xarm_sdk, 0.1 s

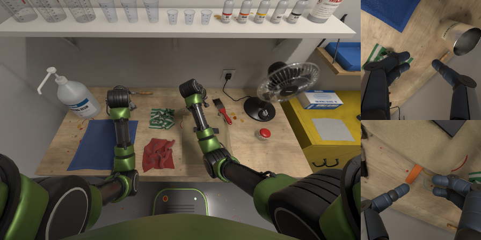R 615 -98 999, 7 -1 -100, -62 78 -5, 38, tips 0 -28 130, 12 26 131, -12 27 130. L 600 286 1062, 34 0 -94, 81 50 30, 40, tips 0 29 145, 12 -28 146, -12 -28 146. Base. Head 0 58. Camera 103 1 1677, 53 0 -85, 0 -100 0
right.set_servo_cartesian([614.9, -97.6, 999.5, -177.1, 3.1, -141.4])
right.set_gripper_position(254)
right.move_thumb(0.0, -28.0, 129.7)
right.move_index(11.5, 26.5, 130.9)
right.move_middle(-11.5, 27.0, 130.4)
left.set_servo_cartesian([600.4, 285.7, 1061.8, 162.5, 9.7, 118.6])
left.set_gripper_position(273)
left.move_thumb(0.0, 29.4, 145.4)
left.move_index(11.5, -28.2, 146.5)
left.move_middle(-11.5, -28.1, 146.2)
base.move(0.0, 0.0, 0.0)
head.move(0.0, 58.0)

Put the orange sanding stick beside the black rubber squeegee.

right.set_servo_cartesian([627.0, -101.9, 989.0, -178.2, 2.3, -152.8])
right.set_gripper_position(243)
right.move_thumb(0.0, -27.0, 129.2)
right.move_index(11.5, 25.8, 130.0)
right.move_middle(-11.5, 26.9, 130.4)
left.set_servo_cartesian([600.6, 285.6, 1061.3, 162.6, 9.7, 118.6])
left.set_gripper_position(272)
left.move_thumb(0.0, 29.5, 145.6)
left.move_index(11.5, -28.8, 146.7)
left.move_middle(-11.5, -28.2, 146.2)
base.move(0.1, 0.0, 0.0)
